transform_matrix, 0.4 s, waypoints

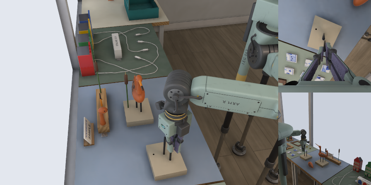R 696 24 871, 0 0 -100, -100 6 0, 5. Camera 1057 379 1522, -43 -63 -65, -81 58 -3
matrix: -0.059 -0.998 -0.002 0.696 -0.998 0.059 -0.001 0.024 0.001 0.002 -1.000 0.871; gripper: 0.005

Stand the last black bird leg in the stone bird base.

matrix: -0.059 -0.998 0.002 0.696 -0.998 0.059 -0.002 0.024 0.002 -0.002 -1.000 0.870; gripper: 0.000
